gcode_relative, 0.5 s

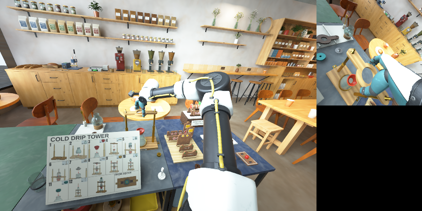R 515 -584 1047, -1 -1 -100, 91 -41 -1, 76, tips 15 2 124, 23 93 125, 6 94 125, -10 43 56, -22 42 51. Base. Head -57 23. Camera 84 -84 1416, 46 -77 -43, -84 -54 7

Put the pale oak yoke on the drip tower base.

G91 G1 X-0.1 Y0.0 Z-43.4 A0.0 B0.0 C0.0 S61.3
M100 (thumb) 0.0 -2.3 0.9
M100 (middle) 0.6 1.0 -0.1
